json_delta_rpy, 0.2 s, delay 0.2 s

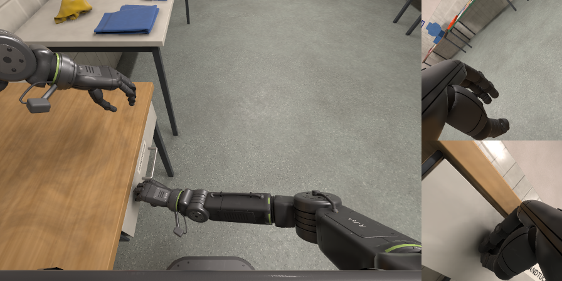R 336 225 722, 19 74 -64, 15 62 77, 0, tips 10 28 102, 18 36 103, 3 38 104, -10 42 102, -23 44 92. L 466 210 991, 13 -9 -99, -43 89 -14, 30, tips 12 -18 105, 17 -60 105, 3 -61 106, -10 -61 102, -23 -62 92. Base. Head 0 55. Camera 125 1 1333, 57 0 -82, 0 -100 0

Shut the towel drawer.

{"right": {"position": {"x": -1.0, "y": -10.7, "z": 0.9}, "thumb": {"thumb_x": 2.2, "thumb_y": 13.5, "thumb_z": -6.1}, "index": {"index_x": -1.0, "index_y": -7.0, "index_z": -2.0}, "middle": {"middle_x": 0.1, "middle_y": -3.1, "middle_z": -2.1}}, "left": {"position": {"x": -2.0, "y": -1.1, "z": 1.2}, "grip": 0.38, "thumb": {"thumb_x": -0.1, "thumb_y": 1.4, "thumb_z": 0.0}, "middle": {"middle_x": 0.0, "middle_y": -0.9, "middle_z": 0.0}}}
